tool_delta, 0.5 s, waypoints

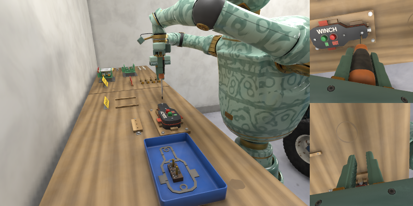R 22 227 1005, 1 100 0, 98 -1 21, 18. L 21 151 816, 0 100 -1, 17 1 99, 29. Base. Camera 375, -2 35 93, 100 5 0

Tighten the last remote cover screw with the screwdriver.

R500500500 L501502502500500455471 B500500500
